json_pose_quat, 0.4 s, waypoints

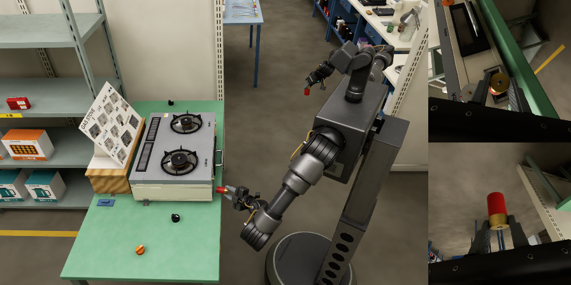R 421 -636 1080, 51 -24 -83, 46 89 3, 32. L 464 247 900, 95 -19 -25, -12 51 -85, 32. Base. Camera -103 1110 2120, 45 -61 -65, -82 -57 -4
{"right": {"position": [0.421, -0.636, 1.080], "rotation": [0.287, 0.231, 0.928, -0.057], "gripper": 0.032}, "left": {"position": [0.464, 0.247, 0.900], "rotation": [0.490, -0.337, 0.716, -0.366], "gripper": 0.032}, "base": [0.000, 0.000, 0.000]}

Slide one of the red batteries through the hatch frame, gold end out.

{"right": {"position": [0.421, -0.635, 1.080], "gripper": 0.000}, "left": {"position": [0.474, 0.255, 0.896], "rotation": [0.507, -0.290, 0.718, -0.379], "gripper": 0.027}}
